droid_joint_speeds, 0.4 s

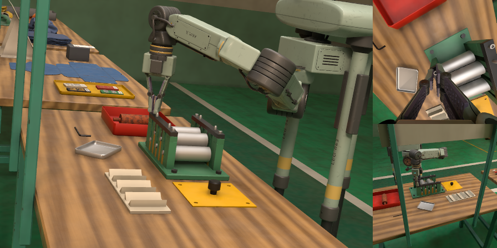R joints -55 106 69 115 67 101 56, 626 -43 132, 0 0 -100, -85 52 0, 5. Torso joints 617. Base. Camera 1219 1562 474, -39 -90 -22, -92 37 13

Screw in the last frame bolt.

[0.00, -0.01, 0.00, 0.01, 0.00, 0.00, 2.18, 0.97, 0.001, 0.000, 0.000, 0.000]
